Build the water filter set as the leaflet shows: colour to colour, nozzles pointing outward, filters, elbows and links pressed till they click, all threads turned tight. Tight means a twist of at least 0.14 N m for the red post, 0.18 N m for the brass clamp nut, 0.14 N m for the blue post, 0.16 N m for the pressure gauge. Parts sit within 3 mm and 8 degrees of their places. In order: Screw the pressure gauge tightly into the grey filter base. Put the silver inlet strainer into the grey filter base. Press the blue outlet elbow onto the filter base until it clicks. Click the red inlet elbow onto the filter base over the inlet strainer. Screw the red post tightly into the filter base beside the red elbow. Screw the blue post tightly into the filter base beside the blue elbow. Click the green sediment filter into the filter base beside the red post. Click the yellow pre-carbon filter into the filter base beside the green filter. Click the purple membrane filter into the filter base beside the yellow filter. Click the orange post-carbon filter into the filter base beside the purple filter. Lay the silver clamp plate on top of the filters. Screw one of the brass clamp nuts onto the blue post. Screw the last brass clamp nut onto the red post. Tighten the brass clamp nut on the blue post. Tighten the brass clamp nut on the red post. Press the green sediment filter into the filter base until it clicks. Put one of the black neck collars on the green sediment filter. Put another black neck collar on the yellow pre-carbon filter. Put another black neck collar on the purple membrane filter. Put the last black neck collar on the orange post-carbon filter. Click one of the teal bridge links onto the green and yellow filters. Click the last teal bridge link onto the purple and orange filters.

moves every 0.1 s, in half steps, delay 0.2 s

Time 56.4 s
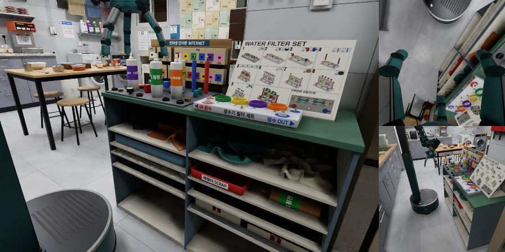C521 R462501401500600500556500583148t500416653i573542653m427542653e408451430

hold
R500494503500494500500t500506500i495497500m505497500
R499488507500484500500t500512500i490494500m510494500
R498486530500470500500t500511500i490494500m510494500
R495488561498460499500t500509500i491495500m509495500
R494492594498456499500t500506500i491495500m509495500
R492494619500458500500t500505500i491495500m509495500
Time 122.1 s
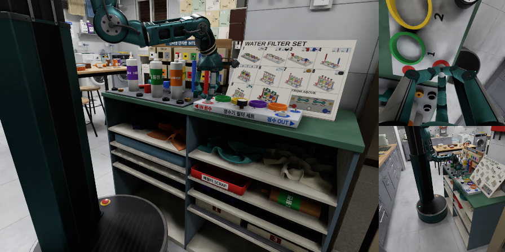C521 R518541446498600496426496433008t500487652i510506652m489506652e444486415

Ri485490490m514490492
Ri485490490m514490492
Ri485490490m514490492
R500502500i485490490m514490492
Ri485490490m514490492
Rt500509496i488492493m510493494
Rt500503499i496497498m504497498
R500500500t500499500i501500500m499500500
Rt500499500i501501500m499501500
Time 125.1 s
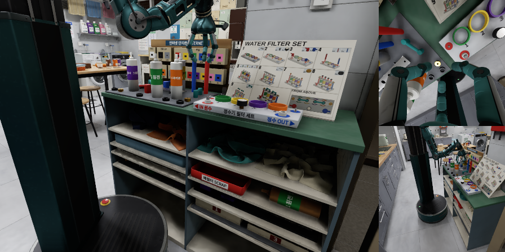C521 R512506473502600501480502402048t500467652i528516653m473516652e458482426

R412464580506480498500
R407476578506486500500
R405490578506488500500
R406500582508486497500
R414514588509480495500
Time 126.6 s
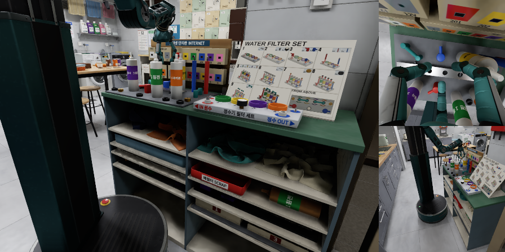C521 R468516544508598517559510419048t500467652i528516653m473516652e451470458

R504548499500502500500
R504524499
R502508499
hold
hold
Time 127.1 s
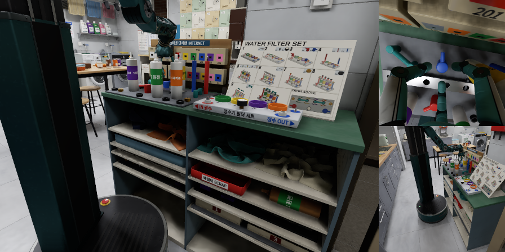C521 R468532547507598516560508420048t500467652i528516653m473516652e453467462

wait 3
R497490499498496501500
R496482499496494501500
R497488499494490502500
R499502498492488503500
R503512497496488499500
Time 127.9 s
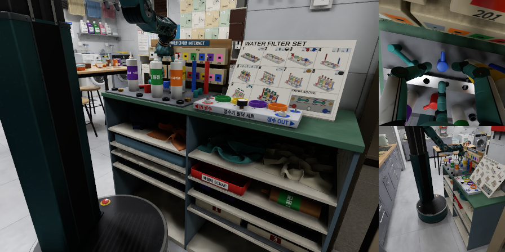C521 R468530547507599515561508421048t500467652i528516653m473516652e453467463

R504514499497492499500
R504510499500496500500
hold
hold
hold
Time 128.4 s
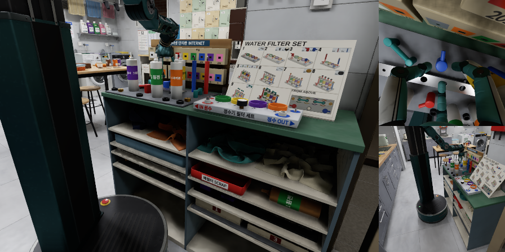C521 R468532546505599512568505426048t500467652i528516653m473516652e455464466

hold
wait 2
R498518501
R498538501499500498500
R498546501
R499540503500500500500t500502500i497498500m502499500
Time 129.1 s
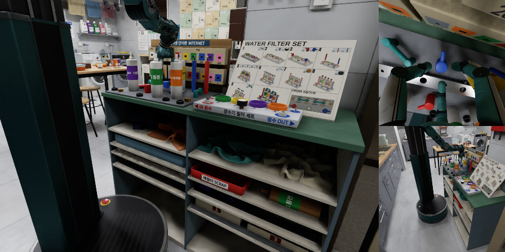C521 R468535546505599512568505426048t500467652i528516653m473516652e455464466

R500530500t500504500i495497500m504498500
R502520499t500504500
Rt500504500i495497500m504498500
R500502500t500504500i495497500m504498500
Rt500504500i495497500m504498500
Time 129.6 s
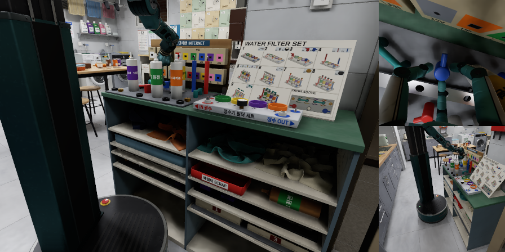C521 R468544546505599512568505426039t500471652i523513653m476514652e456460470

Rt500504500i495497500m504498500
Rt500504500i498499500m504498500
Rt500499500m501500500
Rt500513494i482490490m517490491
Rt500526486i467481476m532482478
R500498500t500530483i463479470m536479472
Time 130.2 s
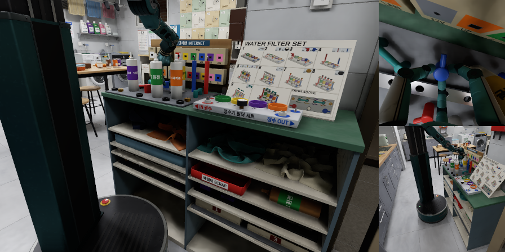C521 R468543546505599512568505426030t500476653i519511653m479512653e456459470

R500484500
R500466500i465480472
R500442500502498499500i464479471
R501422497504494499500t500529483i463479470m536479471
R502400489507488495500t500531481i462478467m538478468
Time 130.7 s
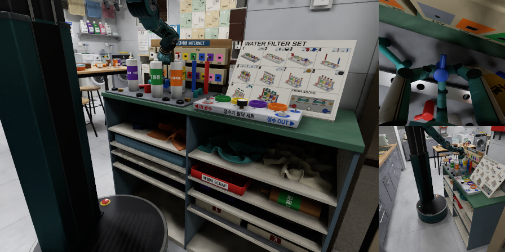C521 R468540547505599512568505426026t500478651i517510652m481511652e455462468

R505386477511482494500t500532480i460477465m540477466
R512384455511486494500
R519392434507492495500
R525406415502506499500
R530418405499518503500
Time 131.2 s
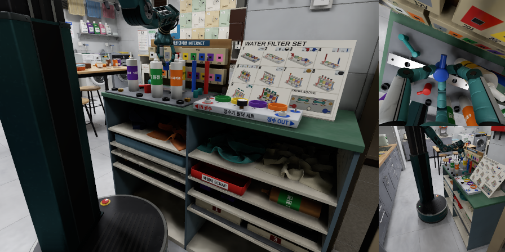C521 R469515542508598520575507434025t500478651i517510652m481511651e454470458

R536432398496528506500
R541442394492534507500
R549454392493540509500
R559466390493544509500
R567482391492548507500
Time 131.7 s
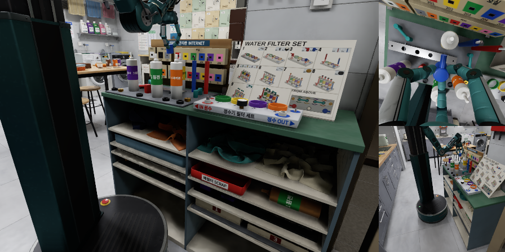C521 R477494517509598518563508423025t500478651i517510652m481511652e455476446

R575496395492550507500
R582514401493550505500
R586528408495548504500
R588538414496548501500
R589544417497548499500
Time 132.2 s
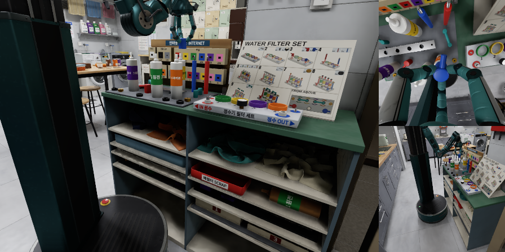C521 R495490489508599509525507403025t500478651i517510652m481511652e459479434

R591548421499546498500
R592552423499544498500
R594554424499544496500
R592556425499542496500
R592554425499540496500
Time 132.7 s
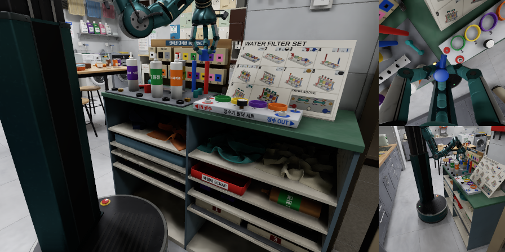C521 R518502467509599504483506402025t500478651i517510652m481511651e460481424

R593552422501540496500
R593548420500540494500
R591544417498540494500
R590538413499538496500
R589536411499536496500
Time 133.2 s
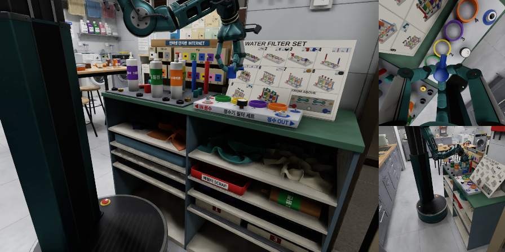C521 R542516447512599500448506415025t500478651i517510652m481511651e465480418

R586530408499534496500
R584526407499530496500
R577522413499526496500
R565520426499520498500
R547518447498512501500
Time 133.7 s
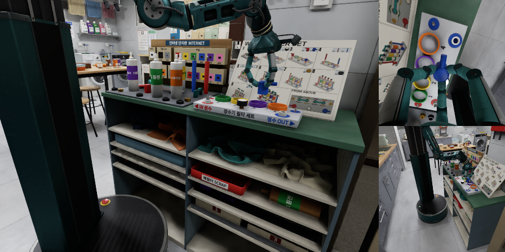C521 R564525423513599495424506435025t500478651i517510652m481511652e478474413

R529516468499504503500
R512510487
hold
R500500500
hold
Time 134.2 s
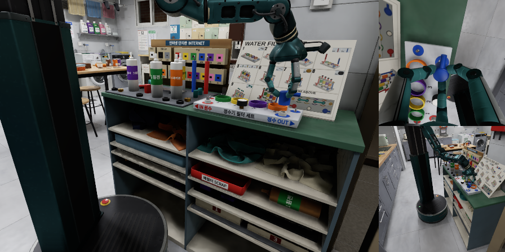C521 R575530410510599494418505443025t500478651i517510652m481511652e489467408

hold
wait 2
R502500499
R503502497498498501500
R502506495i460478465m540477465
R502510495500498500500
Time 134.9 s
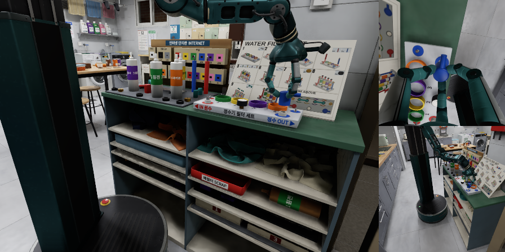C521 R575530410511599493418505442025t500478651i517510652m481511652e489467408

R501512497
R500514500
R498516501
R498520501i460478466
R500522500i460478466
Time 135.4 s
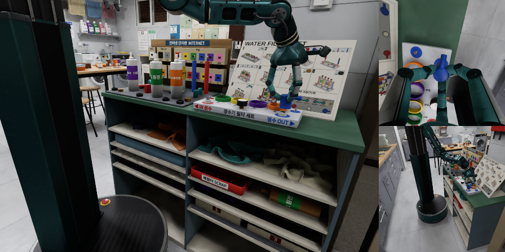C521 R575532409511599493419505441025t500478651i517510652m481511651e490466408

R500524500i460478466
R498526501i460478466
R494532500i460478466m539478467
R492538501499500504500i460477465m539478469
R490544501
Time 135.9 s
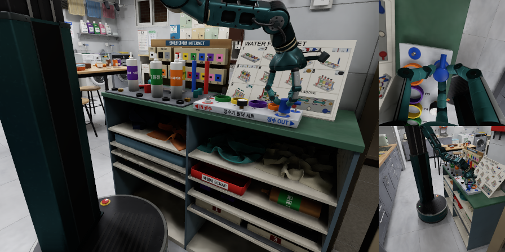C521 R576536409512599493419506441025t500478651i517510652m482511650e491464408

R488550502
R485554501
R485556501
R485558501
R485558501499500509500
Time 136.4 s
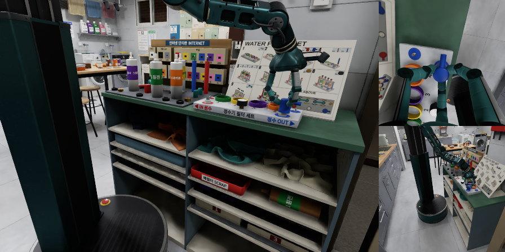C521 R576536409513599493419506442025t500478651i517510651m482511650e492463408

hold
R484558502
hold
R484556502
R485550501499498504500
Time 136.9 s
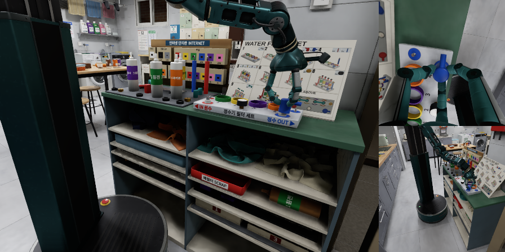C521 R576536409511599493419506442025t500478651i517510651m482511649e493463408

R488542502
R490534501499500503500
R492524503
R494516502
R496508501
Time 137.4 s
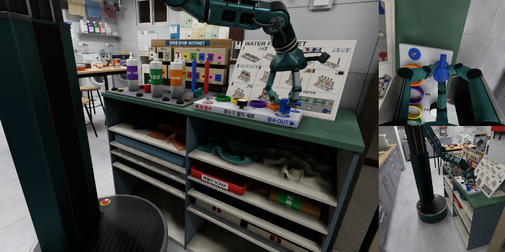C521 R576536409512599493419506442025t500478651i517510651m481511650e492464408

R496500501
R496494501
R498490501499500498500
R500486500m539477467
hold
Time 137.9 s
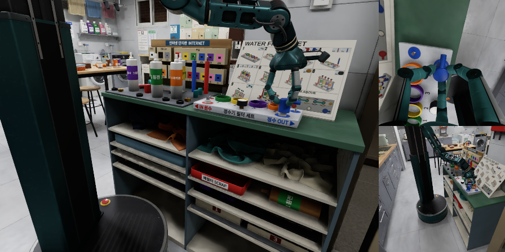C521 R575535410511599493419505442025t500478651i516510651m481511651e490465408

hold
hold
hold
hold
hold
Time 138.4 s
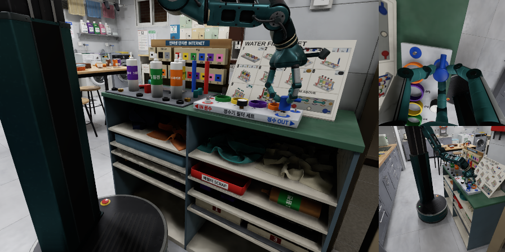C521 R575533409511599493419505442025t500478651i516510651m481511651e490466408

R498502501
R498504501501502502500
R498506501
R500506500
R500510500
R500510500
R500512500
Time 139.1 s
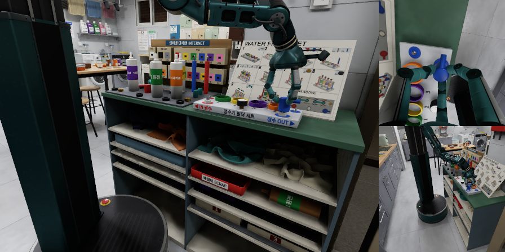C521 R575535410510599493418505442025t500478651i516510651m481511651e490466408

R498514501
R497514499
R497516499
hold
hold
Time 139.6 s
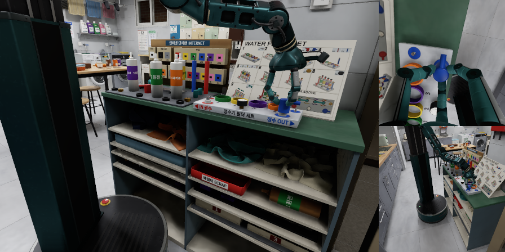C521 R575536410511599493418505442025t500478651i517510651m481511650e491465408

hold
R496508499500500500500
R494502500
R496498499
R498494501
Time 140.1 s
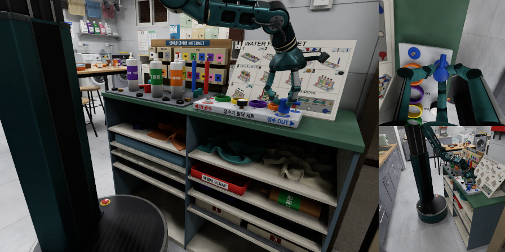C521 R575536410511599493418505442025t500478651i517510651m482511650e491465408

R500492500
hold
R500502500
R500506500
R500510500
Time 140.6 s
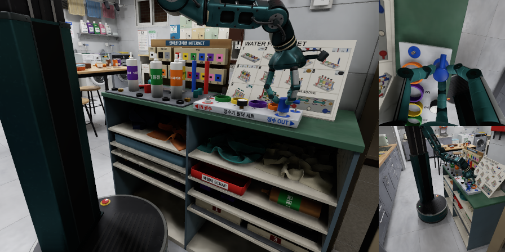C521 R575535410511599493418505442025t500478651i517510651m482511650e489466408

R500510500
R500510500
R500510500
hold
hold
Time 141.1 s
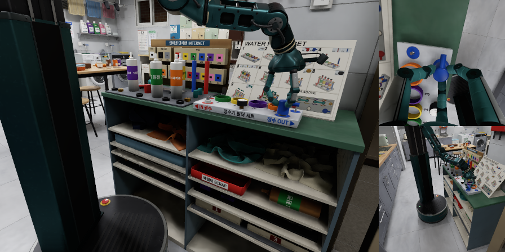C521 R575537410511599493418505442025t500478651i517510651m482511650e490466408

hold
R497508499
R496516499501500502500
R494520500
R492526501499500504500
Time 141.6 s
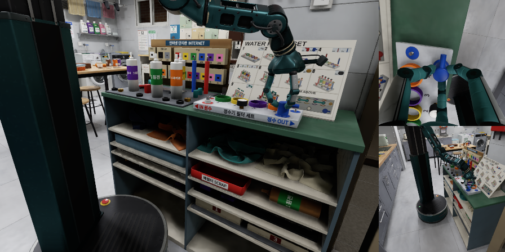C521 R575538410511599493418505442025t500478651i517510651m481511650e490466408

R491530499
R489534500m539478469
R489536500
R487538500500500506500
hold
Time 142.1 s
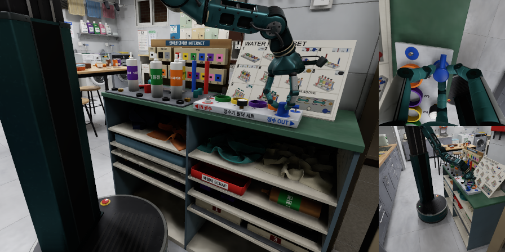C521 R575539410511599493418506442025t500478651i517510651m481511650e491464408

hold
R491524499499500504500
R496510499t500525486i468481476m531482479
R497502499499500503500t500509496i488493494m512493495
R497498499500500500500t500499500i500500501m500500501
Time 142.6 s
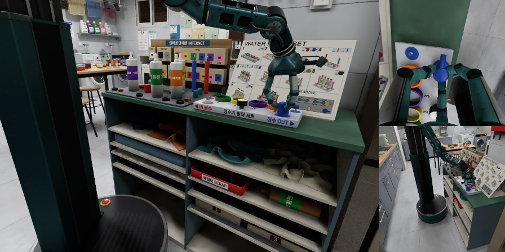C521 R575539410511599493418506443025t500478651i517510651m482511650e491464408

R498496501t500499500i501500500m499500500
R500494500i499500499m501500499
R500478500i499500499m500500499
R494462506t500498499i502501499m498501499
R469460532500496500500t500492500i510506500m493504500
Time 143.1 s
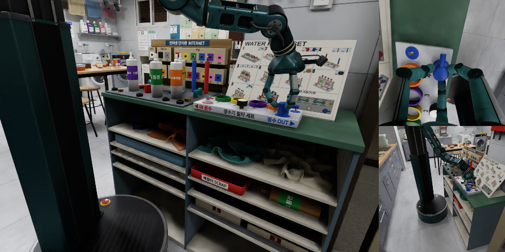C521 R575538410511599493418505443030t500475651i519511652m480512651e490466408

R443468561501488502500t500493501m493504501
R424474580499480504500i507504501m495503502
R418476591500472506500
R415478596500468506500t500499501m499501501
R418476597501468508500
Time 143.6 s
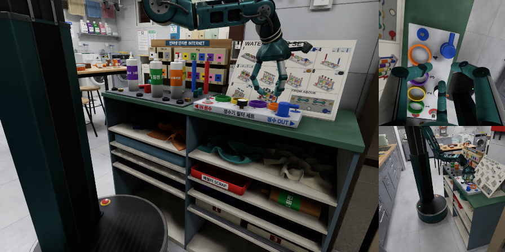C521 R565529420511599494423505436046t500469652i527516652m473515652e479474412

R423472600501470508500
R425468601500472506500
R426464603500474506500
R429462604500474506500
R432460603502476506500
